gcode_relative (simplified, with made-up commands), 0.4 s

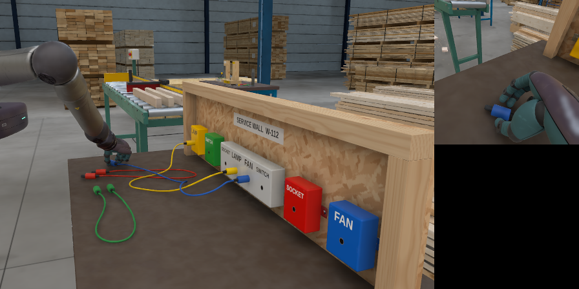R 382 281 20, -29 44 -85, 68 72 14, 27, tips 15 26 124, 24 67 125, 6 67 126, -10 40 66, -22 39 59. Base. Camera 701 -1123 412, 4 97 -23, 100 -5 0

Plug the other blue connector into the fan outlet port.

G91 G1 X0.2 Y-0.3 Z-0.6 A0.0 B0.0 C0.0 S12.9
M100 (thumb) 0.7 5.6 0.1
M100 (index) 0.0 -7.0 0.1
M100 (middle) 0.0 -8.5 0.1
